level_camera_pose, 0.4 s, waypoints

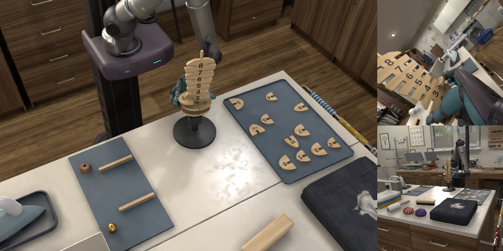R 31 902 900, 24 3 -97, -97 -5 -24, 96, tips 15 -12 123, 21 108 123, 4 107 124, -12 104 122, -28 99 105. Base. Camera 1950, 1 75 66, 100 -1 0
R508726475524503403403495476096t500500500i500500500m500500500r500500500l500500500 B500500500

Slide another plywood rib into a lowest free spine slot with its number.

R507726475524503403403495476089t500502501i500495501m500497501r500501500l499502498
